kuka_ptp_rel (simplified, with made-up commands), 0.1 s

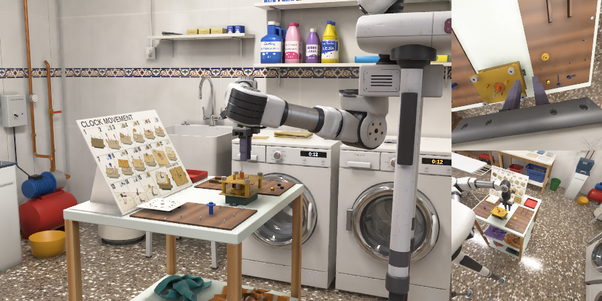R joints -50 101 78 124 75 94 107, 617 -90 121, 0 0 -100, -3 -100 0, 24. Torso joints 623. Base. Camera 53 1456 403, 37 -91 -16, -93 -38 0

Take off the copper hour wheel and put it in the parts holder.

PTP_REL {A1 -3.62, A2 -0.64, A3 -0.72, A4 1.29, A5 -0.04, A6 0.61, A7 2.26}
